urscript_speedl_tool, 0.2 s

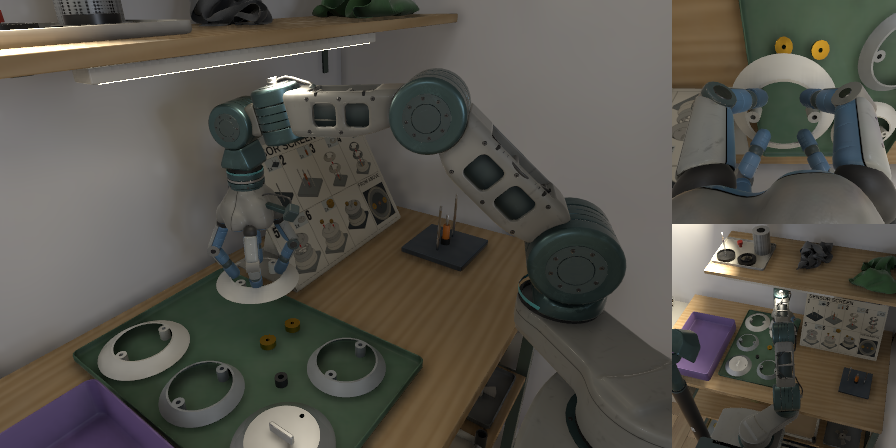R -153 422 679, -1 100 1, -99 -1 -14, 60, tips 0 -40 157, 39 0 157, 0 39 157, -39 0 157. Base. Camera 532, -1 45 89, 100 3 0

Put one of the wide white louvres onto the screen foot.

speedl(in_tool([0.088, -0.209, -0.027, 0.00, 0.00, 0.00]), a=5)
rq_move(130)
set_thumb([0.000, -0.005, -0.003])
set_index([0.005, 0.000, -0.001])
set_middle([0.000, 0.005, -0.001])
set_ring([-0.005, 0.000, -0.001])
set_base([0.000, 0.000, 0.00])
